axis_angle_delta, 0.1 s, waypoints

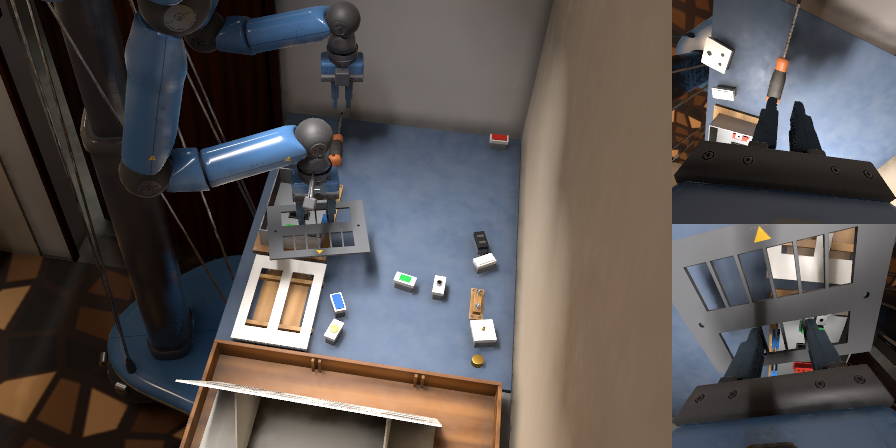R 291 -178 935, 0 -1 -100, -100 -1 0, 53. L 374 137 981, -1 0 -100, 100 -8 -1, 19. Base. Camera 237 -1322 2214, 6 66 -75, 100 -8 0

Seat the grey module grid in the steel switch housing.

right position: -1.4 2.3 -0.2; rotation: 0.02 0.00 1.00 16.0; gripper: 4.4
left position: 0.0 -0.1 0.0; rotation: 0.43 -0.43 -0.79 0.6
base: 0.0 0.0 0.0
